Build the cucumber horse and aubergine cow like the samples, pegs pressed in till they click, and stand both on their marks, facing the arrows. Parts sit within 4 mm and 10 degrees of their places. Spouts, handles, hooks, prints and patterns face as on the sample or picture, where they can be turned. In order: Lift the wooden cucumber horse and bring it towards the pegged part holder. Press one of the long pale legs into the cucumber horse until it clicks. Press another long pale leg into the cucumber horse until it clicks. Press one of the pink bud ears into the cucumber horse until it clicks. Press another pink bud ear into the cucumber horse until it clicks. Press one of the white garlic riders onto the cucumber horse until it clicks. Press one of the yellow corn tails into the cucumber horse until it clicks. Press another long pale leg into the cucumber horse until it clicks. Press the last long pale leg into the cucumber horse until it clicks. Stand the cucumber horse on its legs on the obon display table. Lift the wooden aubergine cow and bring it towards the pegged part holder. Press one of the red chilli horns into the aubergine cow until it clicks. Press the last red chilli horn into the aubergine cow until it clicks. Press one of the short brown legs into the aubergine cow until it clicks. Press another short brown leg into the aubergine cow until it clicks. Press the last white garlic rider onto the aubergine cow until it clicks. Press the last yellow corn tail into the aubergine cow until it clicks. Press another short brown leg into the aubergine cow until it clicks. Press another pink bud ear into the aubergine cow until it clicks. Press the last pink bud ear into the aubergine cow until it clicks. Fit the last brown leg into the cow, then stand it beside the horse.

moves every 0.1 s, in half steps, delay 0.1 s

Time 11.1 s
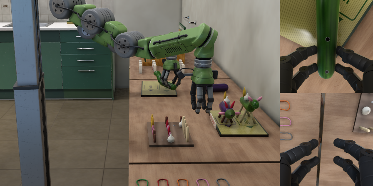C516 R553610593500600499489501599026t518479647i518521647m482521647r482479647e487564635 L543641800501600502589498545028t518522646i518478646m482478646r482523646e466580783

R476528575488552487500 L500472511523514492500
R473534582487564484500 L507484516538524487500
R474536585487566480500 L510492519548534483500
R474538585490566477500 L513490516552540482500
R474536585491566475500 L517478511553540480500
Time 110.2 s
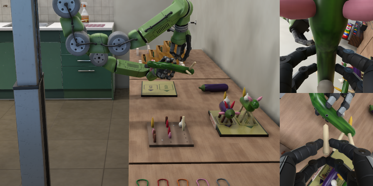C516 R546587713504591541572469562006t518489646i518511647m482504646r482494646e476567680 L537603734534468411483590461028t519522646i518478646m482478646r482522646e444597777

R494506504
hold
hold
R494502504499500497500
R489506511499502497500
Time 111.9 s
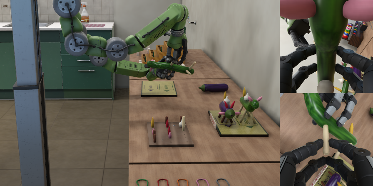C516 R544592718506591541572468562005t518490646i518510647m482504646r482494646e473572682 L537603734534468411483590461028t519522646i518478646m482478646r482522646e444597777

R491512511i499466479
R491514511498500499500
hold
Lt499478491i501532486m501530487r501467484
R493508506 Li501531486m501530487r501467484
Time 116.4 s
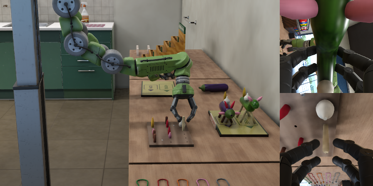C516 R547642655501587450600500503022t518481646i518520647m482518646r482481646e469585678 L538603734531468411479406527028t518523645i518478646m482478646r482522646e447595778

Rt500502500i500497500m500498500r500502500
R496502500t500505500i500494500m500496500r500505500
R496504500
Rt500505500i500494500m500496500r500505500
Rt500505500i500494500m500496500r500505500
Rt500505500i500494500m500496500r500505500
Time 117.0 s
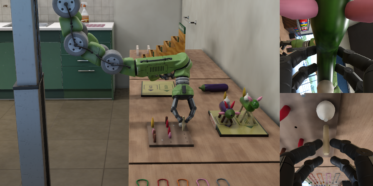C516 R547642655501587450600500503009t518488647i518513647m482514646r482487647e469585678 L538603734531468411479406527028t518523645i518478646m482478646r482522646e447595778

Rt500499500i500499499m500496500r500505500
Rm500496500r500505500
Rm500496500r500505500
R498490499m500496500r500505500
R498480499m500495500r500503500
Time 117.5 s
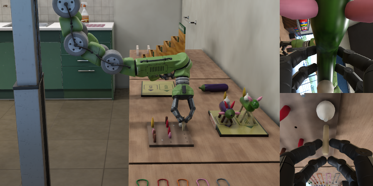C516 R547642655501587450600500503010t518486647i518512647m482508647r482494647e469585678 L538603734531468411479406527028t518523645i518478646m482478646r482522646e447595778

R497466501t500504499i500496499m500497499r500504498
R499454504502500501500t500508497i500490496m500491495r500510495
R498438521510494502500t500512495i500484493m500485492r500516491
R500424539517488505500i500483492m500485492
R498416553527480507500r500516492
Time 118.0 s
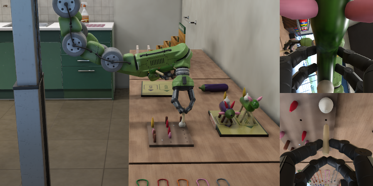C516 R547629659502590456600501507006t518489646i518511646m482506646r482496646e469581678 L538603734531468411479406527028t518523645i518478646m482478646r482522646e447595778

R499416562536474508500i500484493m500485493
R499420566540472508500 Lt501478491i499531486m499531486r499467484
R500422569543472506500
R499424571542470504500
R499426573542468502500e513450494 Le504500501
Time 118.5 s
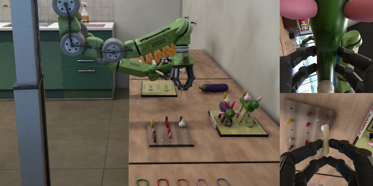C516 R547608677504599490595499532006t518489646i518511646m482506646r482496646e471570678 L538603734531468411479406527028t519522645i518478646m482478646r482522646e447595778

R497428576541468499500e510448496 Le504502501
R496430578542470498500e508452497 Le504502501
R496434580541470495500e509466499
R495438582540472492500e511482500
R492452583533476494500e508494507
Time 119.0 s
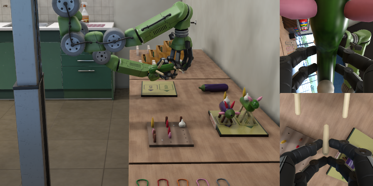C516 R547591699505596527582481554006t518489646i518511646m482506646r482496646e472560677 L538603734531468411479406527028t519522645i518478646m482478646r482522646e447595778

R490468582524484494500e506502513
R489490565514492497500e502514516 Le506494500
R488510540
R491512518
hold
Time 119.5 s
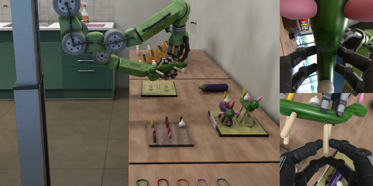C516 R545589714505593538577473557006t518489646i518511646m482506646r482496646e472563680 L538603734531468411479406527028t519522645i518478646m482478646r482522646e447595778

hold
hold
R495502507496498500500 Le500514500
R493504512491496501500
R493506512
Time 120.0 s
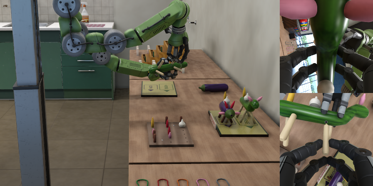C516 R544590715504594535577475559006t518489646i518511646m482506646r482496646e472563681 L538603734531468411479406527028t519522645i518478646m482478646r482522646e447597778

R496504511
R494510510
R493508508
hold
hold
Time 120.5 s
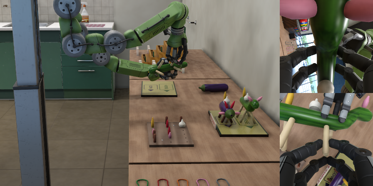C516 R543592717504594534577475559006t518489646i518511646m482506646r482496646e471564683 L538603734531468411479406527028t519522645i518478646m482478646r482522646e447597778

R497500501
hold
Rt501513494i500481491m500481490r500519490
Rt501520490i500471484m500472483r500528482
R496502500t500522488i500469481m500470480r500530479
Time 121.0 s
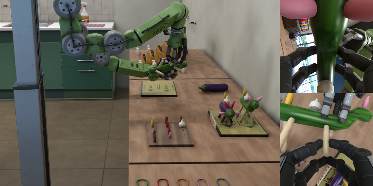C516 R543592717504594534577475559005t518489646i518510646m482506646r482496646e471564683 L538603734531468411479406527028t519522645i518478646m482478646r482522646e447597778

R494506504t500522488r500530479
R494512509
R493514512i500469482m500470481r500530480
R491514511
R492512510
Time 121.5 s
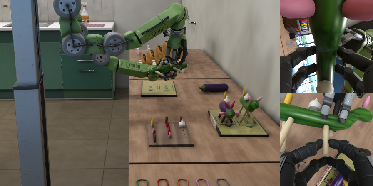C516 R543594718504594534577475559004t518489646i518510645m482506645r482496645e471566683 L537604735531468411479406527028t519522645i518477646m482477646r482521645e446597778

R493510508
hold
hold
R497500501t500511495i500483493m500484492r500516492 Lt500480492r499469485
R500492496t500499500i500499500m500499500r500501500
R500492496i500501500m500501500r500499500
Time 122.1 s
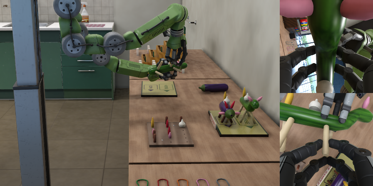C516 R543593718504594535577475559006t518488646i518510646m482507646r482495646e471565683 L537603734531468411479406527028t519521645i518477646m482477646r482521645e447597778

R498496499498500499500t500499500i500501500m500501500r500499500 Li499533484m499533485
Rt500499499i500502499m500501499r500499499
R496498499t500498499m500502499r500498499
R501488487t500491500i500509500m500511500r500487500
R507476473i500509501m500511501r500487501
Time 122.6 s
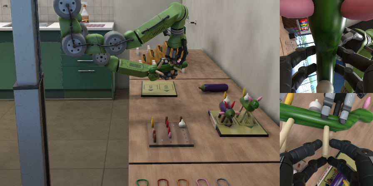C516 R543592717504594534576475560015t518484645i518514645m482511645r482491646e471564683 L538603734531468411479406527028t519522645i518477646m482477646r482521645e447597778

R512466449t500495501i500507501m500509501r500489501
R511466429t500500501i500502501
R504488411m500502500
R492514402
R482534405m500501500r500499500
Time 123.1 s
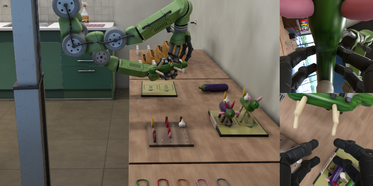C516 R545588698504594534576475559025t518479647i518521647m482520646r482480647e471560675 L538603734531468411479406527028t519522645i518477646m482477646r482521645e447597778

R481540415
R484536438
R488526461
R492512482
R496504494
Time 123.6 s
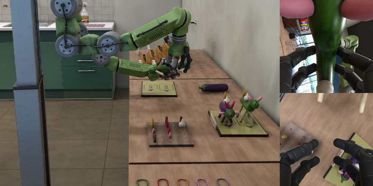C516 R542596683504594534576475559025t518479647i518520647m482521646r482479647e467564669 L538603734531468411479406527028t519522645i518477646m482477646r482521645e447597778

hold
hold
hold
hold
B500504495
B499514482
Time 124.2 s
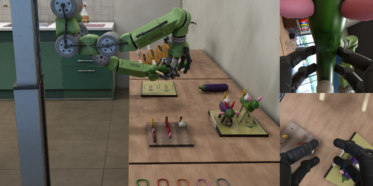C516 R542596683504594534577475559025t518479647i518520647m482521646r482479647e467564669 L538603733531468410479406527028t519522645i518477646m482477646r482521645e447597778

B498525467
B498530461
Li500534485r500469486 B498524469
B499512485
hold
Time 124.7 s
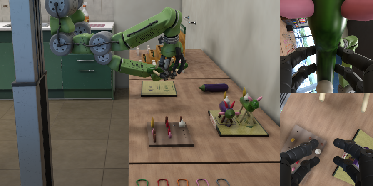C516 R535596681508594532582475551025t518479647i518520647m482521646r482479647e459564674 L536603732521467408482406529028t519522645i518477646m482477646r482521645e450597784

hold
hold
hold
hold
hold
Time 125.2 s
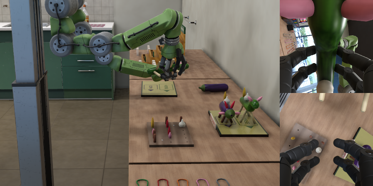C516 R536597678508594534582475551025t518479647i518520647m482521646r482479647e459564673 L537603729522468408482406528028t519522645i518477646m482477646r482521645e450597783

hold
hold
hold
L498498499
L498500516503500499500
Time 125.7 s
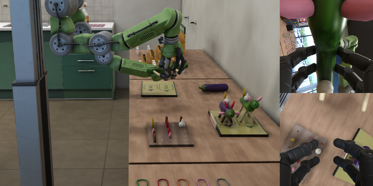C516 R536596679508594533582475551025t518479647i518520647m482521646r482479647e459564673 L536603730522468408482406529028t519522645i518477646m482477646r482521645e450597783

L498504538509498495500
L500506565522494487500
L499506584539492479500
L500506586552492473500
L500506580558496469500
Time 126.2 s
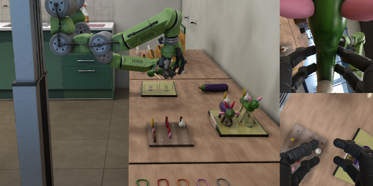C516 R535596679508594533582475551025t518479647i518520647m482521646r482479647e459564673 L537606747523490403468405502028t519522645i518477646m482477646r482521645e448596790

L502506576560500468500
L501506574560502468500
L501506574560506470500
L501508574560512470500
L501508574559516472500
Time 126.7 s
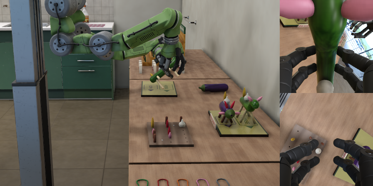C516 R536596679508594533582475551025t518479647i518520647m482521646r482479647e459564673 L537609767523535409442430458028t519522645i518477646m482477646r482521645e451592796

L501506574561518473500
L501508574560522475500
L502508570558526478500
L502510570559530483500
L502510570559532483500
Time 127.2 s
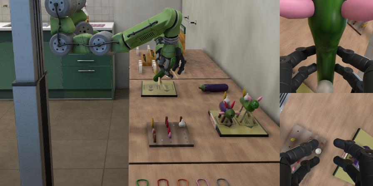C516 R535596679508594533582475551025t518479647i518520647m482521646r482479647e459564673 L538613787519574435421472446028t519522645i518477646m482477646r482521645e457586799

L501512567557536486500
L501512567558538491500
L501514567556540495500
L501516567555540496500
L502518565554542500500
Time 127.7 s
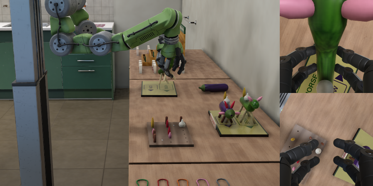C516 R536596679508594533582475551025t518479647i518520647m482521646r482479647e459564673 L538618807510596474404502471028t519522645i518477646m482477646r482521645e463583799

L501522567552542504500
L501530572545536507500
L501538574534528507500
L501542552520516504500
L498540525508506501500
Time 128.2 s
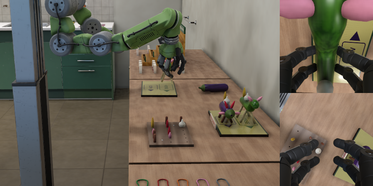C516 R536596679508594533582475551025t518479647i518520647m482521646r482479647e459564673 L539627826502600507400502500028t519522645i518477646m482477646r482521645e467584799

L498524506
hold
hold
hold
hold
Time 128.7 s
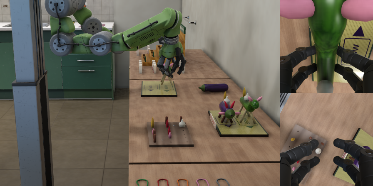C516 R535596679508594533582475551025t518479647i518520647m482521646r482479647e459564673 L539630827502600508400502500028t519522645i518477646m482477646r482521645e466585799

hold
L496510499
L494520498502500501500t500480493i500534484m500533484r500469486
L494522498
L496518499
L496514499
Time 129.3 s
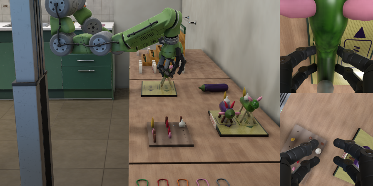C516 R536596679508594533582475551025t518479647i518520647m482521646r482479647e459564673 L538634827501600508400501500028t519522646i518478646m482477645r482522646e465586798

L498510499
L498504499
hold
hold
hold
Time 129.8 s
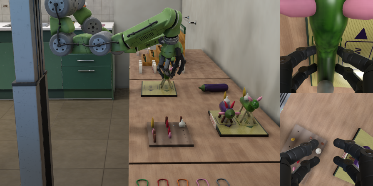C516 R535596679508594533582475551025t518479647i518520647m482521646r482479647e459564673 L539636827501600508400501500028t519522646i518478646m482477645r482522646e465586798

L498498499
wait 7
Lt500485495i500524490m500524491r500477491
L497500501t500496499i500508498m500507498r500493498
L496502500t500501500i500499500m500499500r500501500
L496504500t500501500i500499500m500499500r500501500
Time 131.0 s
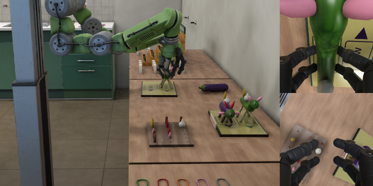C516 R535596679508594533582475551025t518479647i518520647m482521646r482479647e459564673 L539636827501600508400501500031t519523646i518476646m482476646r482523646e465586798

Lt500502500i500499500m500499500r500501500
Lt500502500i500499500m500499500r500502500
Lt500506500i500494500m500494500r500507500
Lt500512500i500487500m500486500r500513500
Lt500512500i500487500r500513500
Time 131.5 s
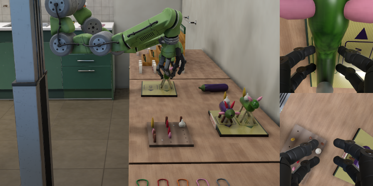C516 R536596679508594533582475551025t518479647i518520647m482521646r482479647e459564673 L538637827501600508400501500045t519531646i518470646m482469646r482530646e465587798

hold
Lm500497500
Lm500499501
Lr500501501
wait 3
L498494499
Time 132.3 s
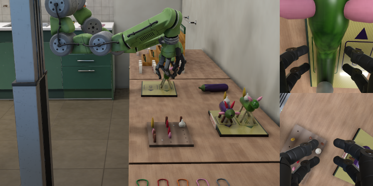C516 R536596679508594533582475551025t518479647i518520647m482521646r482479647e459564673 L538636827501600508400501500062t519539646i518461646m482461647r482539647e465587798

L496482499
L497466497
L498444495
L496426494
L496416494
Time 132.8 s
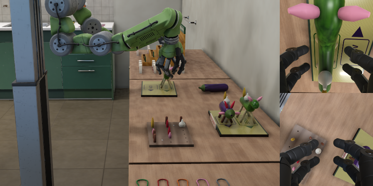C516 R536596679508594533582475551025t518479647i518520647m482521646r482479647e459564673 L538626826502600508400502500062t519539646i518461646m482461647r482539647e466584798

L497418497
L498434499
L496456499
L496480499
hold
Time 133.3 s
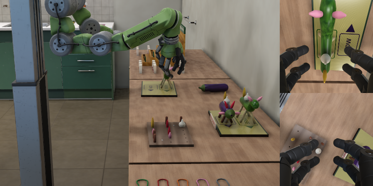C516 R535596679508594533582475551025t518479647i518520647m482521646r482479647e459564673 L538611826501600508400501500062t519539646i518461646m482461647r482539647e469578799

hold
hold
hold
B504502500
B511505499
B520508498
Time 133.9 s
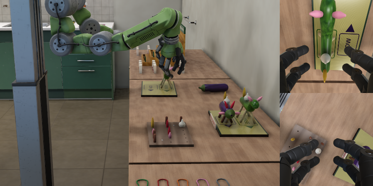C516 R536596679508594533582475551025t518479647i518520647m482521646r482479647e461564674 L539611826501600508400501500062t519539646i518461646m482461647r482539647e471578800

B527511497
B534514496
B539517496
L499500502 B544518495
B548520495
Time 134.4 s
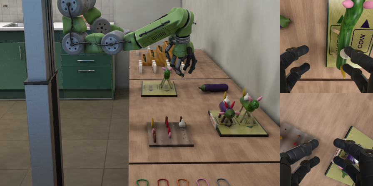C516 R553597685508594533583475550025t518479647i518520647m482521646r482479647e479564681 L557611832501600508400501502062t519539646i518461646m482461647r482539647e490578807

B551521494
B552522495
B553522494
B552521495
B550521494
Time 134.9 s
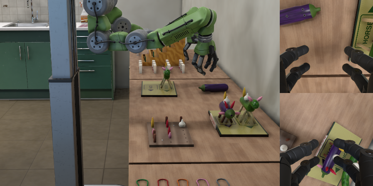C516 R578596695509594533584475548025t518479647i518520647m482521646r482479647e505564692 L586611841501600508400501504062t519539646i518461646m482461647r482539647e519578817

B548520495
B544518495
B538516496
B532514497
B526511497
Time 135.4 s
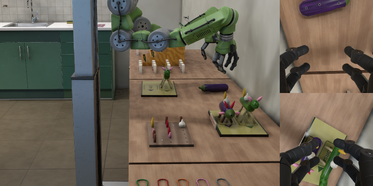C516 R601597702509594533585476547025t518479647i518520647m482521646r482479647e525564700 L611612848501600508400501505062t519539646i518461646m482461647r482539647e542578825

B519508498
B512505499
hold
hold
hold
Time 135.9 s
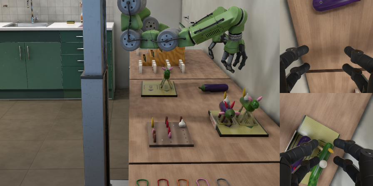C516 R608596704509594533585475547025t518479647i518520647m482521646r482479647e531564702 L618612851501600508400501506062t519539646i518461646m482461647r482539647e547578827

hold
hold
hold
hold
hold
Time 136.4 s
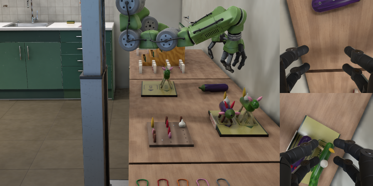C516 R607596704509594533585475546025t518479647i518520647m482521646r482479647e531564702 L618611850502600508400501506062t519539646i518461646m482461647r482539647e548578827

hold
L497504486499510502500t500502501i500499501m500499500r500501500
L503514471499520504500t500507501i500493501m500493500r500506500
L508522460497538507500t500510500i500490500m500490500r500510500
L509526456496556511500m500491500
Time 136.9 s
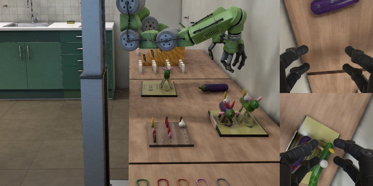C516 R607596704510594533585475546025t518479647i518520647m482521646r482479647e531564702 L619614846500600507401499516070t519543647i518457647m482457647r482543647e549578825

L507528455493564512500
L505530455491568511500
L505532455489568511500
L505532457490568509500
L506534459488568508500
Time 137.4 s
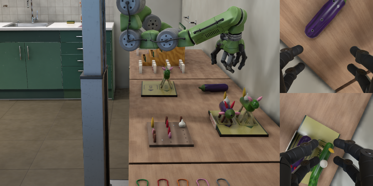C516 R607596704510594533585475546025t518479647i518520647m482521646r482479647e531564702 L621622834492600502428493569082t519549646i518451646m482451647r482549647e552578821

L505538461486568507500
L502546464486566507500
L498552467487558506500
L496550479492536503500
L492542493496514500500
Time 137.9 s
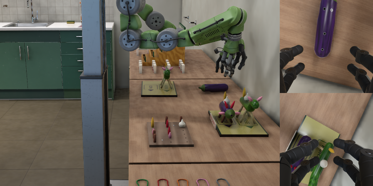C516 R607596704510594533585475546025t518479647i518520647m482521646r482479647e531564702 L622634825485599497477499597082t519549646i518451646m482450647r482549647e555578819

L492524499
hold
hold
hold
hold
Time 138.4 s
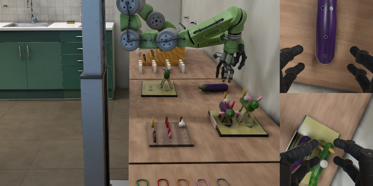C516 R607596704510594533585475546025t518479647i518520647m482521646r482479647e531564702 L622639824485599497480500598082t519549646i518451646m482450647r482549647e554579819

hold
L496512499t500494500i500505500m500504500r500496500
L493528497
L489546496499502497500t500495500i500505500m500505500r500496500
L489552496t500497500i500505500m500505500r500496500
L488546497t500496500i500505500m500505500r500496500
